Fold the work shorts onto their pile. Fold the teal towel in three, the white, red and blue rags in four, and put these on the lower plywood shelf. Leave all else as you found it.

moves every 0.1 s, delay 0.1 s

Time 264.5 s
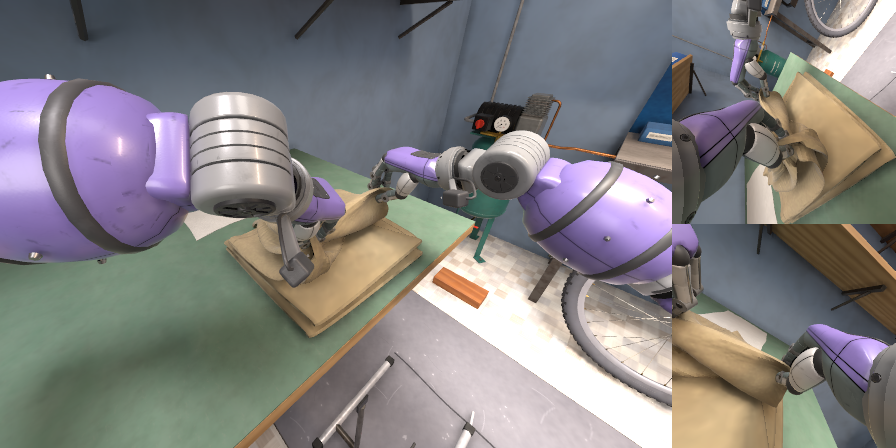C535 R527566364466587536447450568001t517544622i520561626m505559626r488553622e606559279 L493566331466587536427500432000t520454622i524439627m504446625r487449622e417525283 E492535

R510510490 L510510489499500499500
R510510490499500499500 L510510489498500499500
R510510490499500499500 L510510490
R509510490499500499500 L509510490499500499500
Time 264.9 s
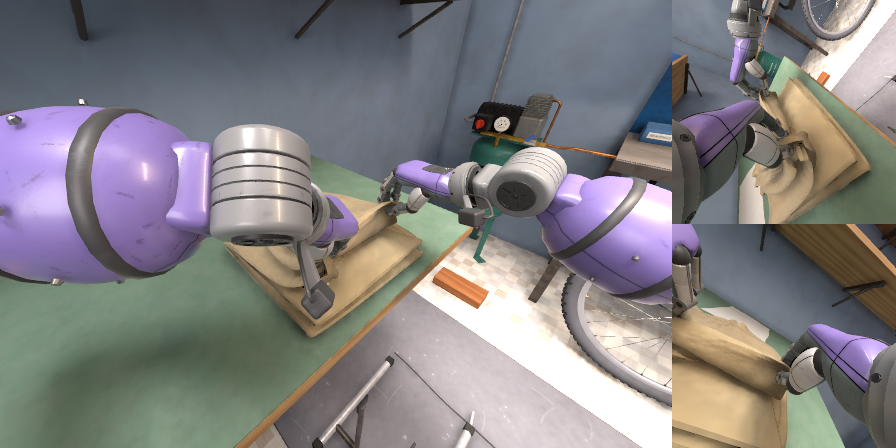C535 R530570360467588535446452569001t517544622i520561626m505559626r488553622e609559275 L496570327467588535427499432000t520454622i524439627m504446625r487449622e419527285 E492535

R508509492498500499500 L508509491499500498500
R507509492498500498500 L507509492498500498500
R507509493498500498500 L507509493498500499500
R507508494498500498500 L506508493498500499500r500501500e504501502
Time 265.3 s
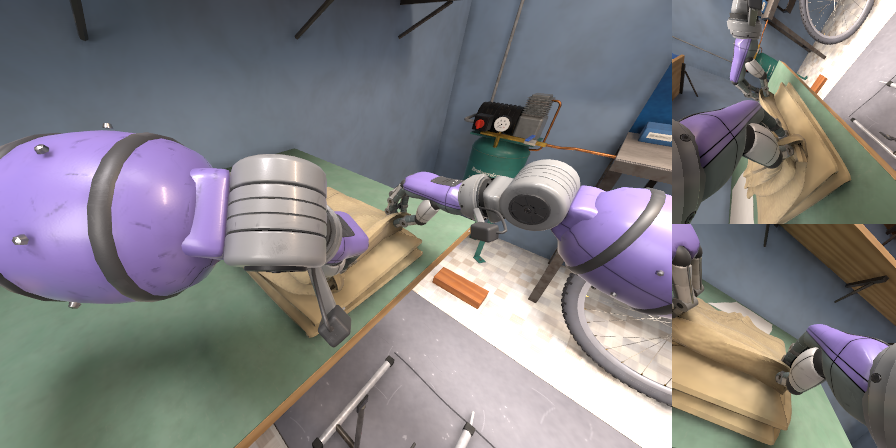C535 R533573356469589534445454570001t517544622i520561626m505559626r488553622e612558271 L500574323469589533427500432000t520454622i524439627m504447625r487449622e421529286 E492535

R507508494498500498500 L506508493498500498500
R506508494 L506507493498500498500
R503506497499500499500 L504506495i496529487
R502503499t504533480
